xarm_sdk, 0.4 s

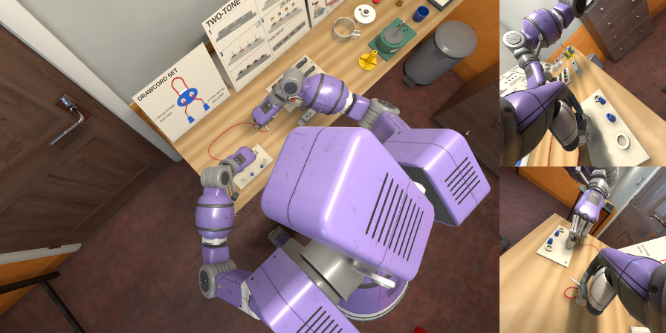R 452 -138 49, 0 0 -100, 18 98 0, 0, tips 17 38 107, 19 51 108, 6 45 64, -10 42 57. L 393 11 44, 10 -10 -99, 2 99 -10, 5, tips 17 -33 107, 18 -62 108, 6 -44 74, -10 -40 66. Base. Camera 229 145 1038, 14 -13 -98, -68 -73 0
right.set_servo_cartesian([451.8, -138.1, 49.5, -179.8, -0.1, 169.7])
right.set_gripper_position(0)
right.move_thumb(17.4, 38.5, 106.8)
right.move_index(19.1, 51.2, 107.9)
right.move_middle(6.5, 44.6, 63.9)
right.move_ring(-9.9, 42.1, 56.7)
left.set_servo_cartesian([393.2, 10.6, 44.2, -174.0, 6.1, 179.6])
left.set_gripper_position(43)
left.move_thumb(17.4, -32.6, 106.7)
left.move_index(17.9, -61.5, 107.6)
left.move_middle(6.2, -43.5, 74.4)
left.move_ring(-9.9, -40.3, 66.0)
base.move(0.0, 0.0, 0.0)

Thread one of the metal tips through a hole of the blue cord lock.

right.set_servo_cartesian([451.8, -138.2, 49.5, -179.8, -0.1, 169.7])
right.move_thumb(17.7, 43.7, 104.1)
right.move_index(19.8, 46.6, 105.2)
right.move_middle(6.5, 44.6, 63.8)
right.move_ring(-9.9, 41.7, 56.9)
left.set_servo_cartesian([393.2, 10.6, 42.2, -174.1, 6.0, 179.6])
left.set_gripper_position(0)
left.move_thumb(17.4, -37.6, 106.7)
left.move_index(17.9, -56.5, 108.6)
left.move_middle(6.1, -43.5, 74.0)
left.move_ring(-10.0, -40.3, 66.1)
